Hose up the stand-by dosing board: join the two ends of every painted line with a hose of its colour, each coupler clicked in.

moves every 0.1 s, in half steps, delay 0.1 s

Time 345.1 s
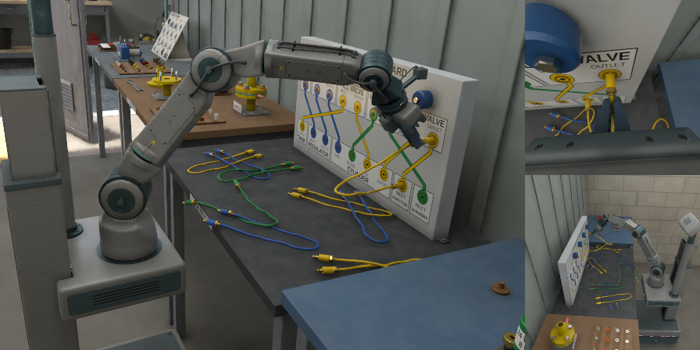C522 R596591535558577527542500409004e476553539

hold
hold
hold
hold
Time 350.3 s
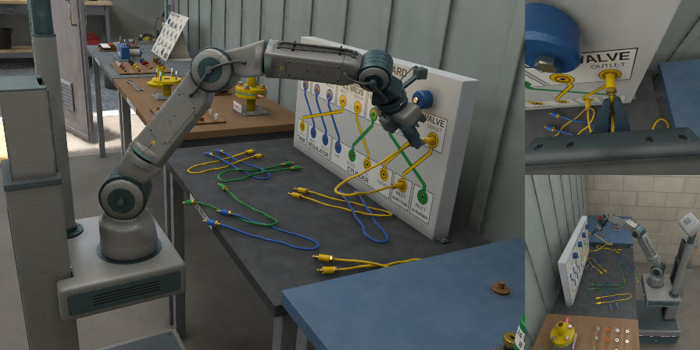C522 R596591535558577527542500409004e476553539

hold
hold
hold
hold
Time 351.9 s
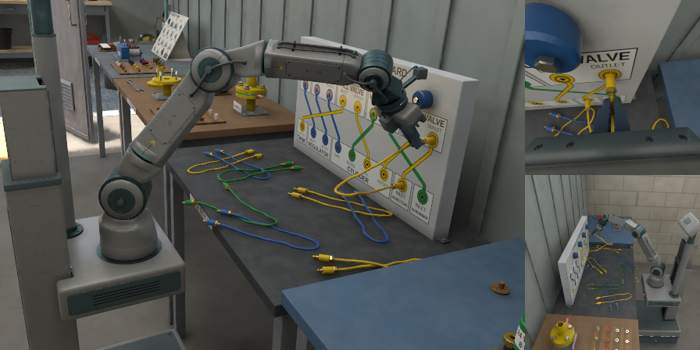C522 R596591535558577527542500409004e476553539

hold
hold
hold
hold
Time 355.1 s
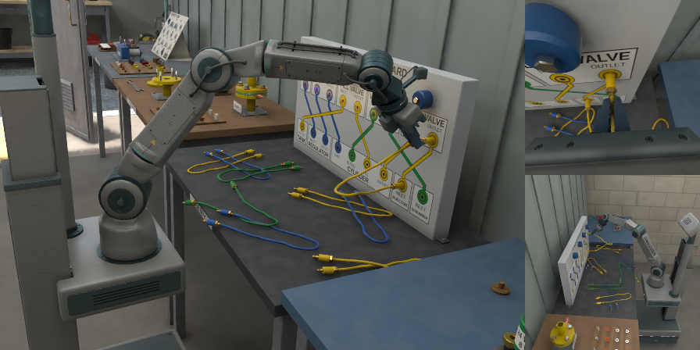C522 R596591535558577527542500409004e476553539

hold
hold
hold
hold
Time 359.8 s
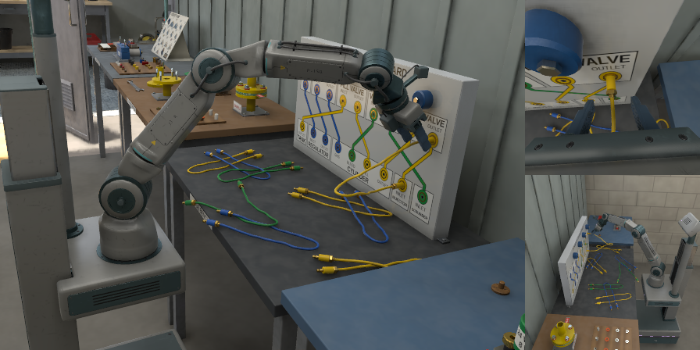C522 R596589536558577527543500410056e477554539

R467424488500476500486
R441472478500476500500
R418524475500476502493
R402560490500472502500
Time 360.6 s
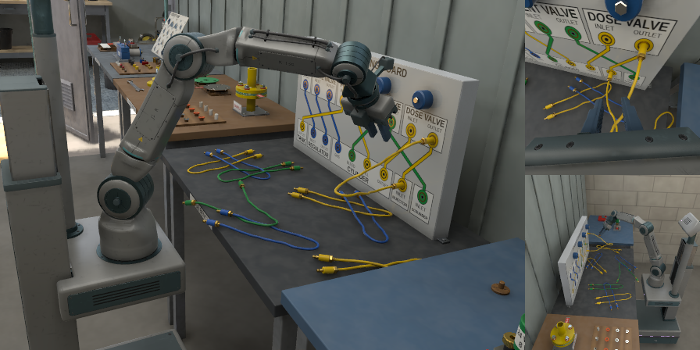C522 R571587534544577546572500431027e461544533

R419548556500458502500
R421546557500458500500
R424544561498458500497
R424542561498458502500
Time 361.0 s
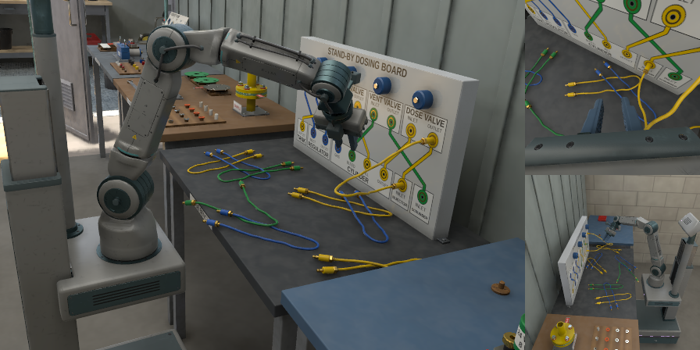C522 R554597545530577556589500454027e452541534

R424540563500458502500
R424540563500458500500
R424540563500458500500
R421542566500458500500
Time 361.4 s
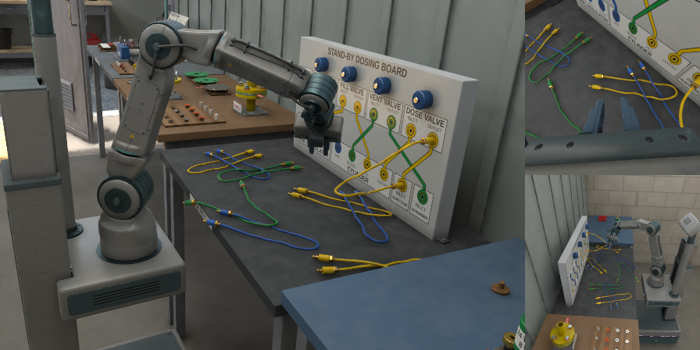C522 R537607559510578562599500485024e447539536

R419542566500458502540
R412542565498458500540
R408542566498460500540
R402540565500462500540
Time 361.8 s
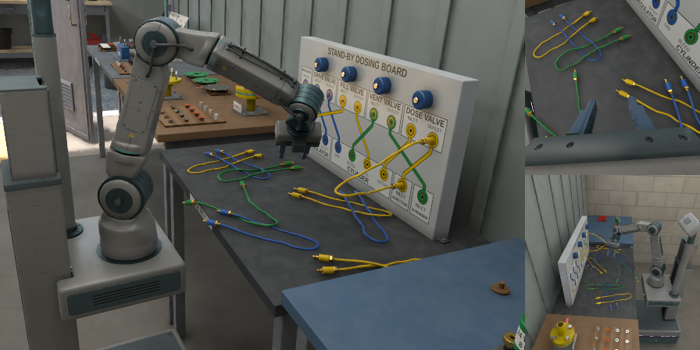C522 R520616573491578562599500514073e443538539

R402540563500466502530
R398536556500472500500
R393532550498478500500
R392532544498484500500
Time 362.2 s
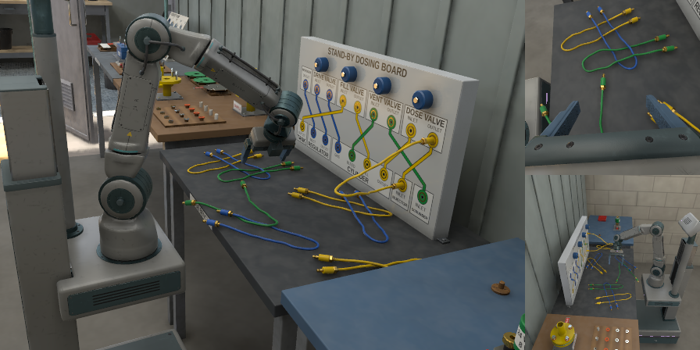C522 R503623584479578559594500534103e438537540

R399538537500484500500
R422558527500476500500
R448574516500470500500
R477558506500476500500
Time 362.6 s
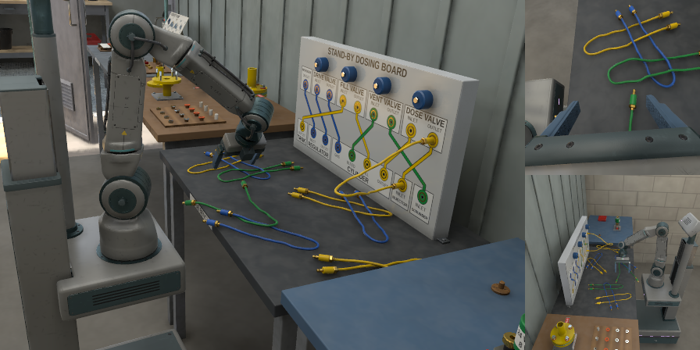C522 R483631592472578555589500546103e430536541

R492526499
R498502498500498500500
hold
hold
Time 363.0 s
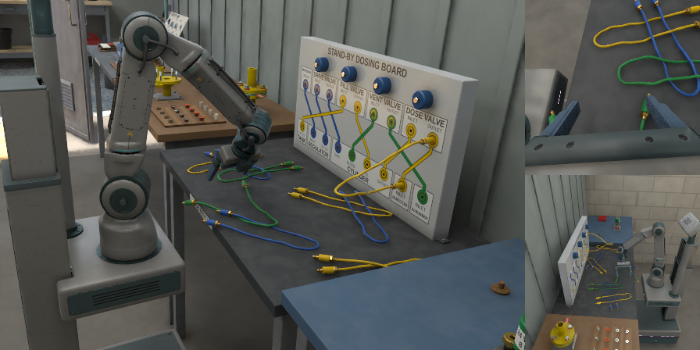C522 R480639592466578552583500555103e435537542

hold
hold
hold
hold
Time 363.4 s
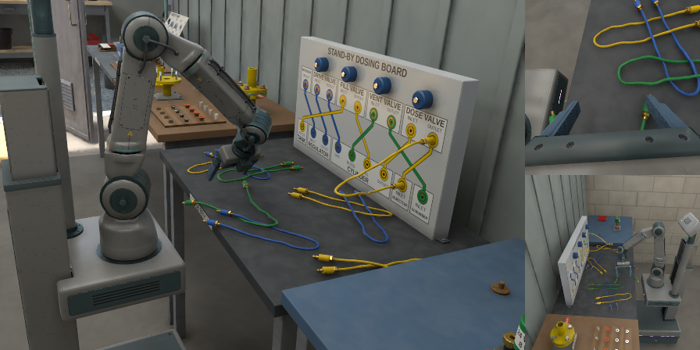C522 R480639592466578552584500555103e435537542

hold
hold
hold
hold
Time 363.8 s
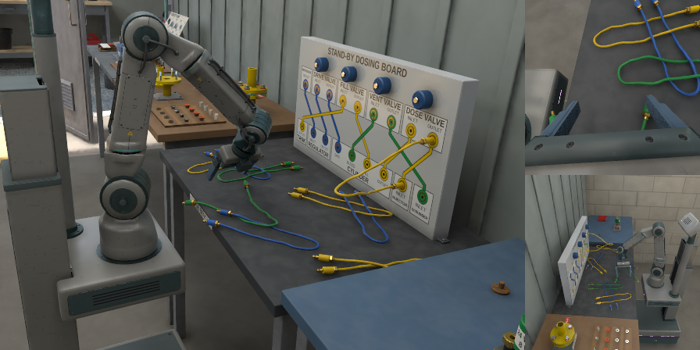C522 R480639592466578552584500555103e435537542

hold
hold
hold
hold
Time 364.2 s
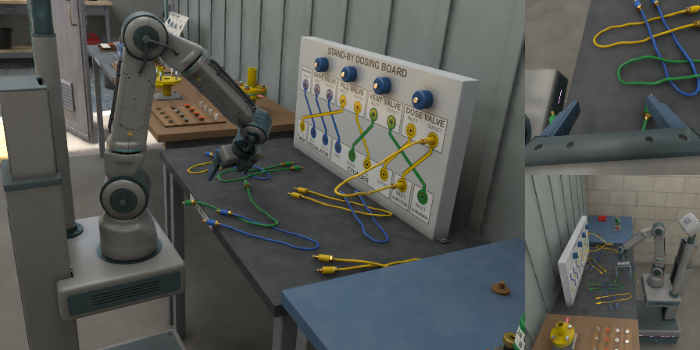C522 R480639592466578552584500555103e435537542

hold
hold
hold
hold
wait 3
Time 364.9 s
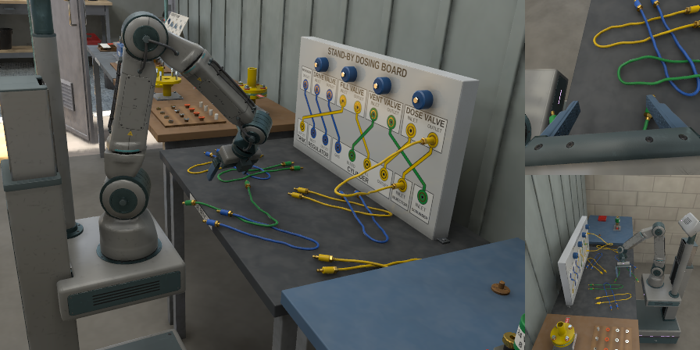C522 R480639592466578552584500555103e435537542

hold
hold
hold
hold
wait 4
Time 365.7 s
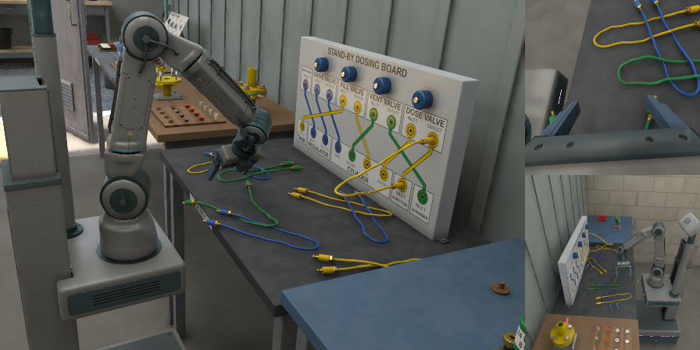C522 R480639592466578552584500555103e435537542

hold
hold
hold
hold
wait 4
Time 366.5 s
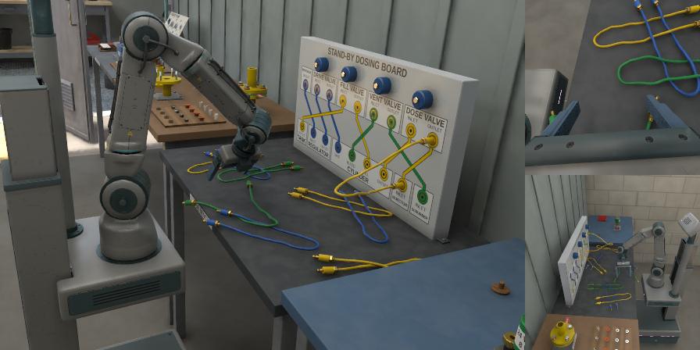C522 R480639592466578552584500555103e435537542

hold
hold
hold
hold
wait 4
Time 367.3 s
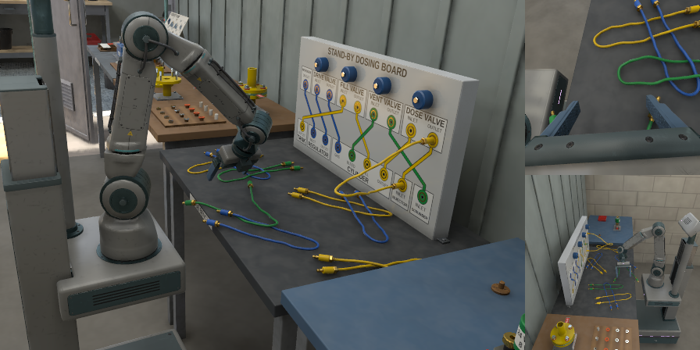C522 R480639592466578552584500555103e435537542

hold
hold
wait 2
R518506509500514500500
R534514518502528502500
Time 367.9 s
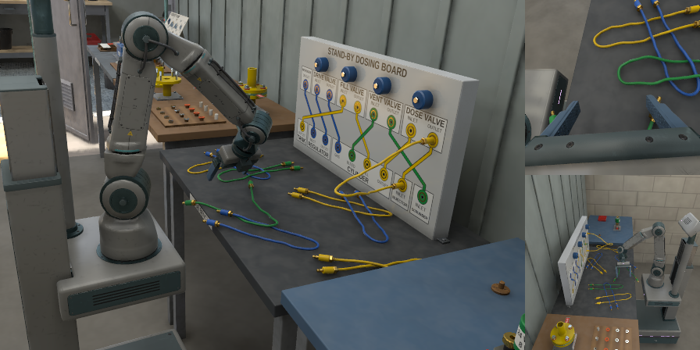C522 R480639592466578552584500555103e435537542

R543520523502536502500
R543520523502536502500
R543518523502536502500
R541520521504534501500
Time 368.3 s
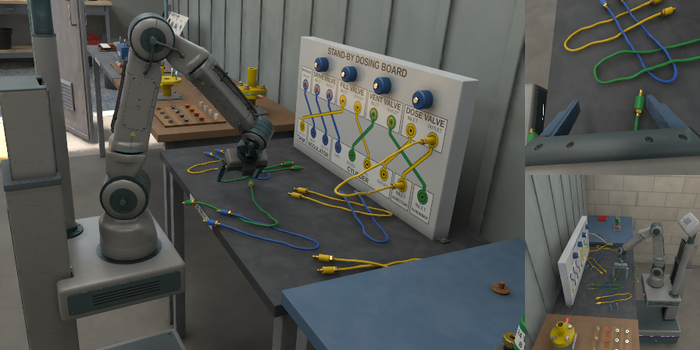C522 R489642597479577560594500533103e439537543

R525526514502524500500
R509530504
R502524500
R502514500
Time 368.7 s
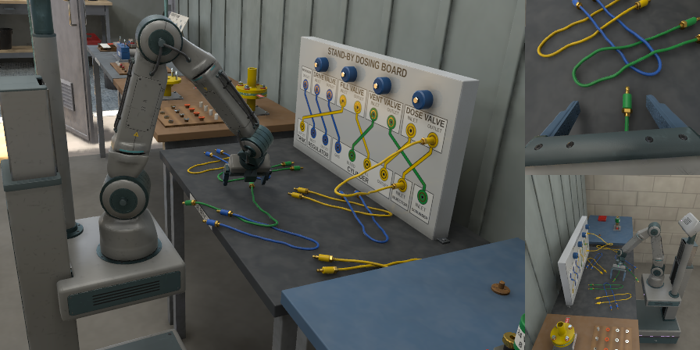C522 R493648599487576563598500520103e444539544

hold
hold
R498500500500500500460
R498500500500500500460
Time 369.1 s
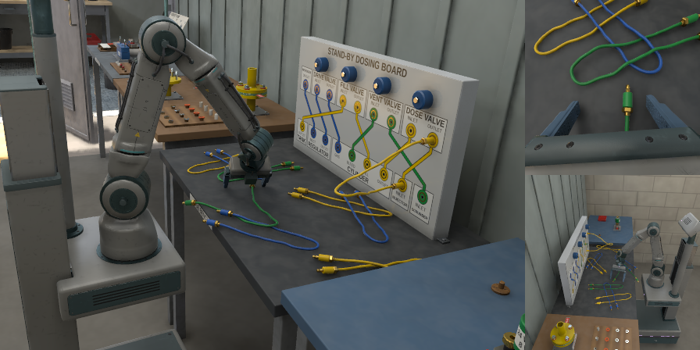C522 R493649599487576563598500520102e445539544

R500500500500500500460
R500500498500500500460
R500500498500500500473
hold
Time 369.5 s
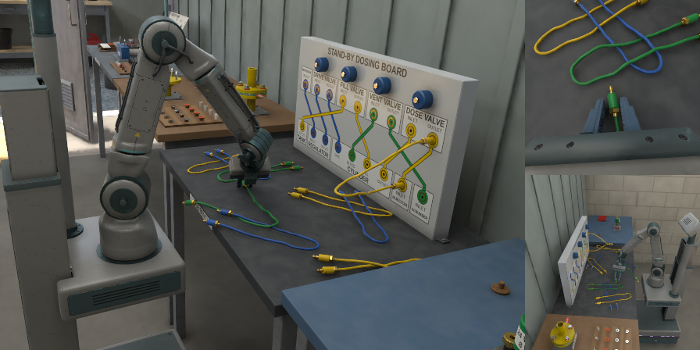C522 R493649599487576563598500520021e445539544

hold
hold
hold
hold
